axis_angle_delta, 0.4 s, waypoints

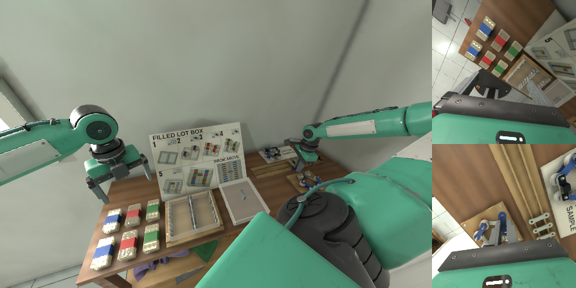R 212 -716 74, 1 0 -100, 72 -69 0, 12. L 497 -64 235, 0 0 -100, 0 -100 0, 110. Base. Camera 117 -63 588, 59 -56 -58, -69 -73 0

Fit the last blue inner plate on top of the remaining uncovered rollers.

right position: -3.5 -2.5 -0.5; rotation: 0.00 0.01 1.00 17.1; gripper: 0.0
left position: 0.0 0.0 0.0; rotation: -0.42 -0.91 0.03 0.1
base: 0.0 0.0 0.0
